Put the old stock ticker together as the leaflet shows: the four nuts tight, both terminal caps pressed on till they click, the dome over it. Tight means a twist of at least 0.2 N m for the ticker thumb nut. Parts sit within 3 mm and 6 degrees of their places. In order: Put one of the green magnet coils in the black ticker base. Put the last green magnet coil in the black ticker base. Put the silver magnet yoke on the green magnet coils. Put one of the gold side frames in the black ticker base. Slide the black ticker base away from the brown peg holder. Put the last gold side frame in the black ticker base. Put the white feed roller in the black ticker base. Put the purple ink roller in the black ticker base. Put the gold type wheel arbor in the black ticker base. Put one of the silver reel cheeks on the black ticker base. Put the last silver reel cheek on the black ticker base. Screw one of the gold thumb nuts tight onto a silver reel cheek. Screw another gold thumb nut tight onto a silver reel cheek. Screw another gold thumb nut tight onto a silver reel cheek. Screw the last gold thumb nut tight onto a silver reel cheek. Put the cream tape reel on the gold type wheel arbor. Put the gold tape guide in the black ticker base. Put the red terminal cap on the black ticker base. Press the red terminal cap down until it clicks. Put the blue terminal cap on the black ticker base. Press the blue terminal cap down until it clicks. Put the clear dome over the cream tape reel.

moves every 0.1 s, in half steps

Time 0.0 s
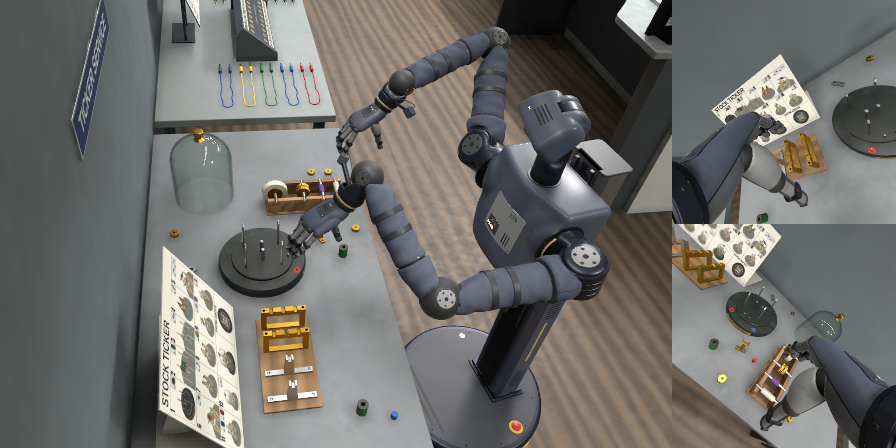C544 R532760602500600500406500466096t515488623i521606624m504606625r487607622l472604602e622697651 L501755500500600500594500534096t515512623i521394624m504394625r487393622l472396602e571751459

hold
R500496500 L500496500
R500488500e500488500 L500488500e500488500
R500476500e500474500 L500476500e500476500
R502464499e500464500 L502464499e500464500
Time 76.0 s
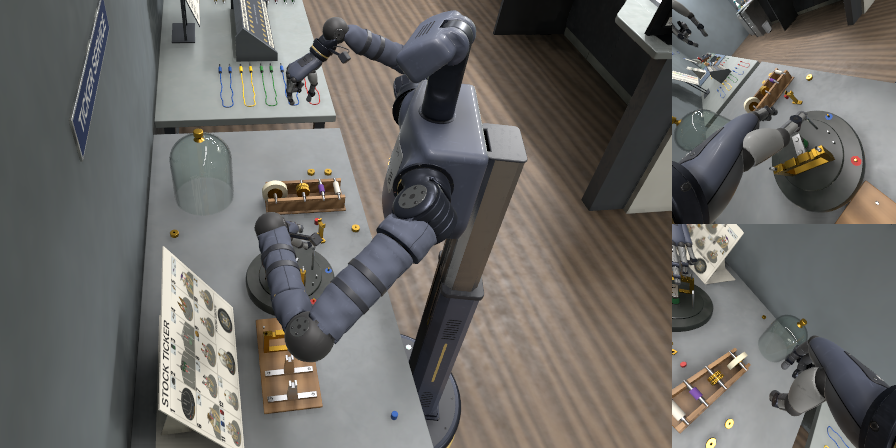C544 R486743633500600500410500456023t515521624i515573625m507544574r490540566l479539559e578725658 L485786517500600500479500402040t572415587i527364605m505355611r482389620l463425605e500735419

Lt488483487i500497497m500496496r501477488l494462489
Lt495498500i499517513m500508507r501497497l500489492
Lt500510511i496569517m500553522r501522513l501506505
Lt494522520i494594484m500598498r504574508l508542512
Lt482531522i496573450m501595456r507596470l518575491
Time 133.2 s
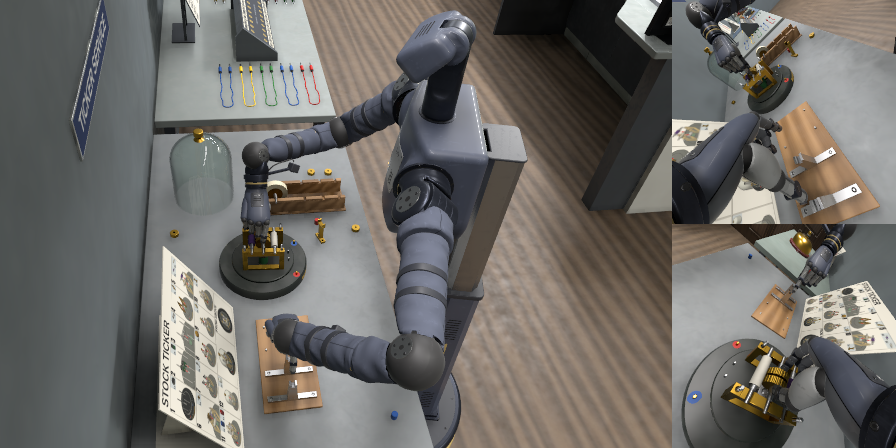C544 R466794541501600499511499401010t515530624i516565625m506545563r490543556l478542551e517759618 L490796453500600500518500402070t515511623i515395624m506457578r490460566l479461560e542704388

Lm500499496
R500502500t502513496i502487496 Lt500496501i500505501
Rt500504499i500496499 L498500501t500487502i500512502
R500498500t500499500i500501500 L498502501501502497500t500484501i500512501
R500484500t500498500i500502500 Lt500487500i500513500
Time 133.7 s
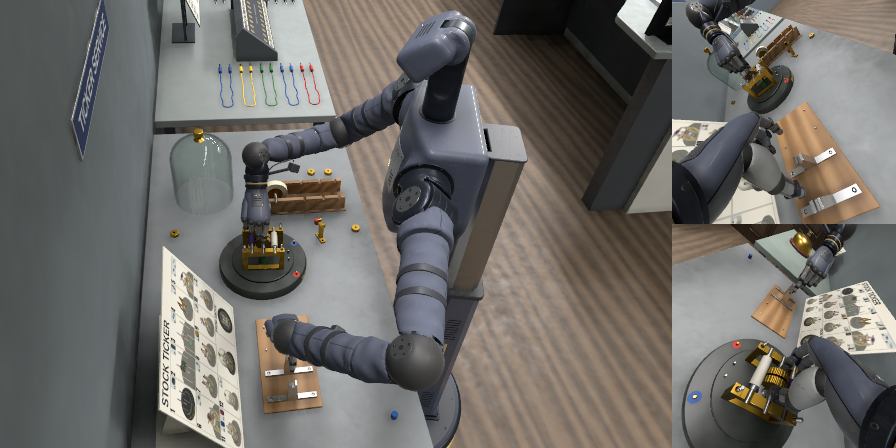C544 R466794541501600499511499401012t515528624i515566625m506545563r490543556l478542551e517759618 L490796453501600500518500402055t515501625i515405625m506456574r490460566l479461560e542704388

R500470504500502500500t500500499i501500500 Lt500490500i500512500
R498464527500510500500t500499500i500501500 Lt500487500i500513500
R498466555500516500500t500494500i500505500m500499502r500499502l500499501 Lt500486500i500513500
R499478582500524500500t500493501i499506500m500499506r500499504l500499504 Lt500489500i500512500
R498490598500530500500l500499503 Lt500491500i500510500
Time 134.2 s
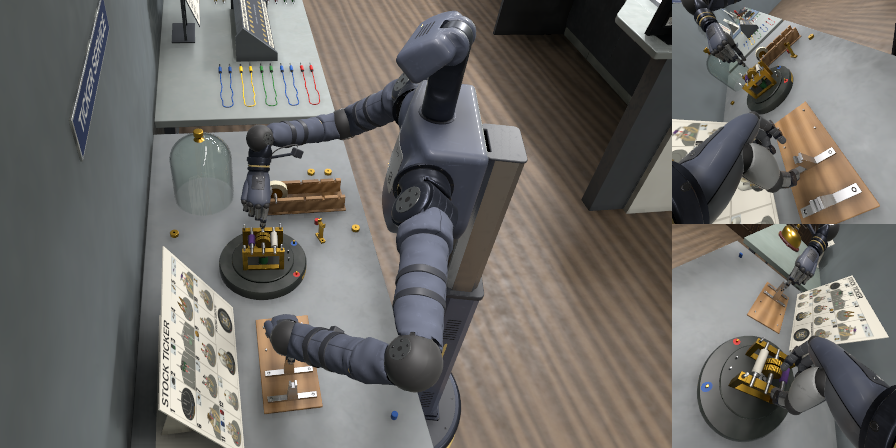C544 R465786552500600499499499400019t515523624i516571625m506544565r490542558l478541552e520755627 L489797453501600500517500402026t515482625i515425625m506456574r490460566l479461560e542705388

R499494604500532500500m500500506r500499506l501499505 Lt500493500i500505500
R497494605500532500500m500500506r500500504 Lt500497500i500504500
R497494605500532500500t500499500r500501503l500500503 Li500502500
R497494605502532499500r500500502l500500502 Lt501495499i501507499m500500499r500500499l500500499
R497492605502530499500m500500501 Lt500499500i500501500m500501500r500500501l501500500
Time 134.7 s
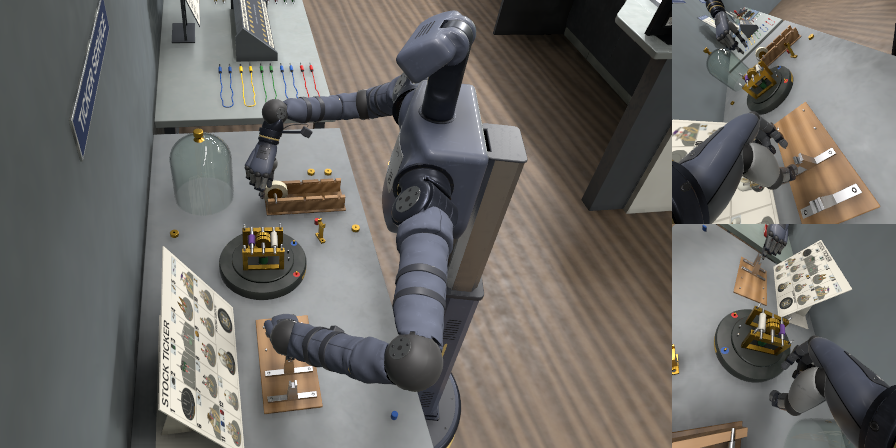C544 R465784581500600499468499405023t515521624i515573625m506544573r490542564l478540558e537748644 L489797453501600500517500402016t515476624i515432625m506456574r490460566l479461560e542705388

R496494603502530499500m500500501 Lt500499500m500500501
R497494594500528500500r500499501l501500501 Lm500500501r500500501
R498494581500524500500
R500496558502518499500r500499501
R499498535502512499500r500500501l500499501
